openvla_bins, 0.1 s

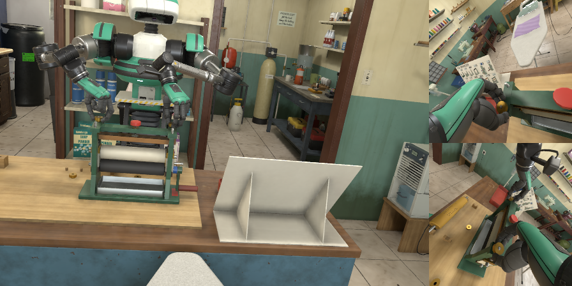R -394 -87 1246, -13 94 30, 99 12 6, 20, tips 17 30 124, 24 65 125, 6 65 124, -10 40 64, -22 39 57. L -148 -70 1281, -13 94 30, -67 -31 68, 24, tips 14 -27 124, 24 -66 125, 6 -65 125, -10 -40 66, -21 -39 59. Base. Camera 630, 12 -94 -31

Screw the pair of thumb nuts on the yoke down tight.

127 128 128 123 164 139 13 128 129 128 128 128 128 128 127 128 128 128 127 128 128 128 128 128 128 124 165 139 15 128 125 127 128 130 127 128 129 127 128 128 128 128 128 128 128 128 128
